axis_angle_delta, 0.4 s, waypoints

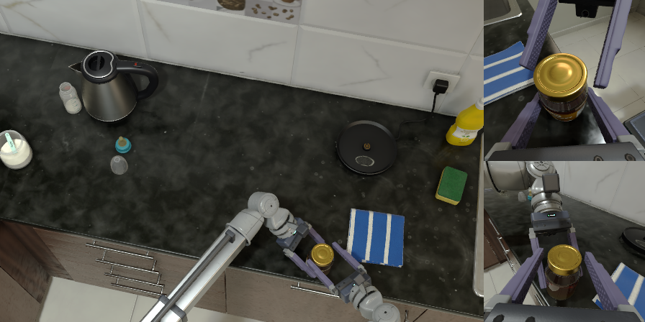R 700 -373 103, 64 67 -37, 72 -69 1, 70. L 706 -367 36, -27 -71 -65, -94 35 0, 69. Camera 142 -257 1728, 43 8 -90, 21 -98 1

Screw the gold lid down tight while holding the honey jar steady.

right position: 0.2 -0.2 -0.1; rotation: 0.00 0.01 1.00 28.4
left position: 0.0 0.0 0.0; rotation: 0.10 0.96 0.26 0.2; gripper: 5.9
